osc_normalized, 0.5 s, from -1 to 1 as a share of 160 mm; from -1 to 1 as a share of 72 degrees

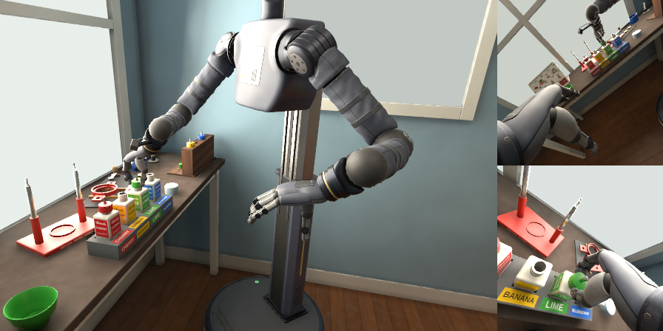R 473 -141 936, -2 -3 -100, 60 -80 1, 29, tips 15 25 124, 24 68 125, 6 71 125, -10 43 56, -22 42 51. L 291 432 1014, 18 -19 -96, -65 72 -26, 96, tips 15 12 123, 21 -106 124, 4 -106 125, -13 -107 122, -28 -104 102. Base. Camera 667 908 1362, -49 -81 -33, -86 51 4

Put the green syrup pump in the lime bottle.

[-0.001, -0.005, -0.003, 0.001, 0.002, -0.229, 0.70, 0.000, 0.000, 0.000, 0.000, 0.000, 0.000, 0.000, 0.000, 0.000, 0.000, 0.000, 0.000, 0.000, 0.000, 0.000, 0.000, 0.000, 0.000, 0.000, 0.000, 0.000, -1.00, 0.000, 0.000, 0.000, 0.000, 0.000, 0.000, 0.000, 0.000, 0.000, 0.000, 0.000, 0.000, 0.000, 0.000, 0.000, 0.000, 0.000, 0.000]
